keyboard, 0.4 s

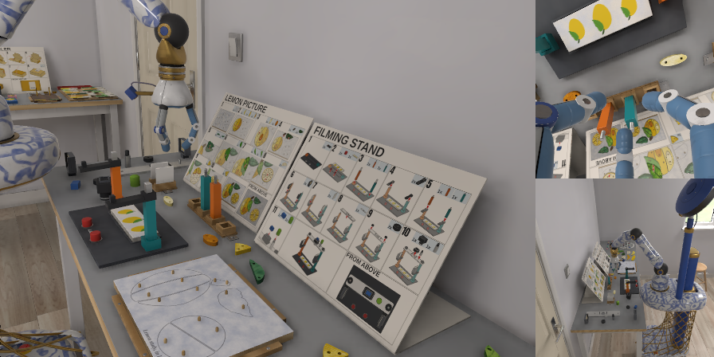R -213 280 1021, -2 100 -1, 32 2 95, 41, tips 0 -29 146, 25 14 146, -25 14 147. Base. Camera 476, 1 33 94, 100 -4 0

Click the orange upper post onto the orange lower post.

> d57 f8 s16 i1 q33 x1
